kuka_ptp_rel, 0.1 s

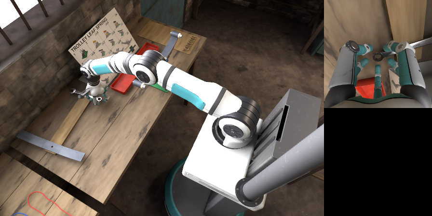R joints 3 75 50 2 51 61, 783 -25 880, 6 3 -100, 41 -91 0, 52, tips 0 -34 146, 33 -11 147, 20 28 146, -20 28 147, -32 -11 146. Torso joints 810. Base. Camera 123 447 1923, 25 -47 -85, -89 -46 0

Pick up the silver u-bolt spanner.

PTP_REL {A1 -0.08, A2 -0.60, A3 0.85, A4 -0.15, A5 0.26, A6 -0.08}
GRIP(52.6)
